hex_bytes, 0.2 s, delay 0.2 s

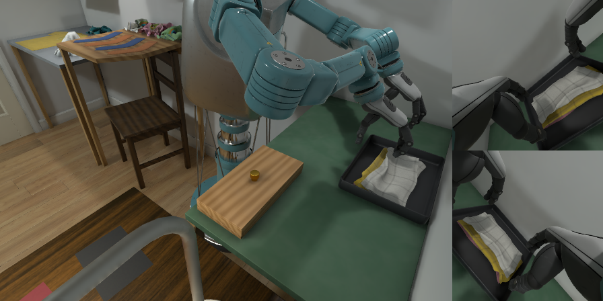R 392 406 560, -1 100 0, 86 1 -51, 75, tips 15 2 125, 21 93 126, 4 92 126. L 499 406 690, -1 100 1, -81 -1 58, 76, tips 15 -2 124, 21 -93 126, 4 -92 125. Base. Camera 552, 0 60 80, 100 1 0

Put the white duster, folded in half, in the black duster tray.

7FF7C875C81B80B7F90008008008008018077F38008008007F383B7607E87FE7FF000800800800800800800800800800800800800
